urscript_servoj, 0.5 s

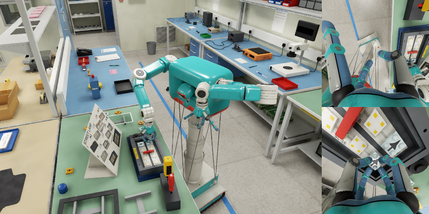R joints 92 12 -101 73 -82 64 5, 443 23 69, 1 0 -100, -32 -95 0, 24, tips 0 -19 123, 19 0 124, 0 19 124, -20 0 124. L joints 109 98 -93 134 -66 86 75, 301 338 311, -1 0 -100, 94 34 -1, 22, tips 0 18 123, 95 0 110, 0 -18 124, -96 0 108. Torso joints 531. Base. Camera 1051 1063 1071, -48 -70 -53, -82 58 -3
servoj([1.6106, 0.2152, -1.7552, 1.2765, -1.4243, 1.1113, 0.0901]) # right
rq_move(207) # right
set_thumb([0.000, -0.019, 0.123]) # right
set_index([0.019, 0.000, 0.124]) # right
set_middle([0.000, 0.019, 0.124]) # right
set_ring([-0.020, 0.000, 0.124]) # right
servoj([1.9032, 1.7168, -1.6152, 2.3431, -1.1551, 1.4945, 1.3009]) # left
rq_move(210) # left
set_thumb([0.000, 0.018, 0.123]) # left
set_index([0.095, 0.000, 0.110]) # left
set_middle([0.000, -0.018, 0.124]) # left
set_ring([-0.096, 0.000, 0.108]) # left
set_torso([0.531])
set_base([0.000, 0.000, 0.0000])

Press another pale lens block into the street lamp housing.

servoj([1.6038, 0.2105, -1.7582, 1.2690, -1.4271, 1.1077, 0.0881]) # right
rq_move(219) # right
set_thumb([0.000, -0.016, 0.123]) # right
set_index([0.016, 0.000, 0.123]) # right
set_middle([0.000, 0.016, 0.123]) # right
set_ring([-0.016, 0.000, 0.123]) # right
set_thumb([0.000, 0.017, 0.123]) # left
set_index([0.097, 0.000, 0.108]) # left
set_ring([-0.096, 0.000, 0.109]) # left
